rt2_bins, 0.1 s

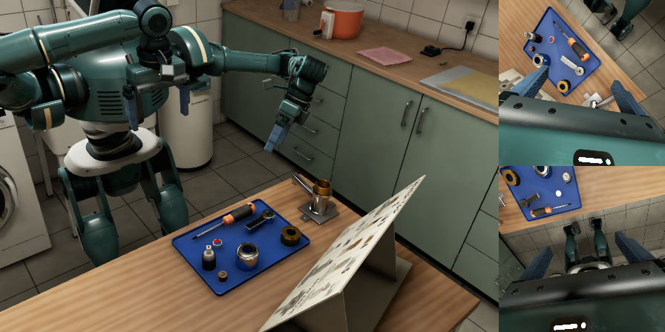R 350 -41 366, 0 0 -100, 0 -100 0, 110. L 397 261 217, -5 -43 -90, -51 79 -35, 110. Base. Camera 1101 -419 821, -63 53 -57, 62 78 5

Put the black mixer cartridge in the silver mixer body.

0 128 128 128 128 128 128 0 131 117 130 134 128 125 0 128 128 128
